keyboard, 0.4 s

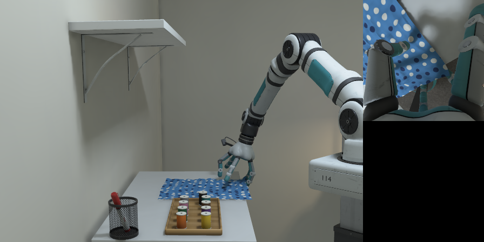R 204 439 1722, -29 96 3, 95 29 -10, 100, tips 0 -58 147, 111 -36 131, 34 47 147, -34 47 147, -111 -36 130. Camera 1410, 0 12 99, 100 2 0

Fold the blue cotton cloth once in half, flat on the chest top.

> d4 f1 x12 thumb 0 4 0 index 0 1 0 middle -2 -3 0 ring 2 -3 0
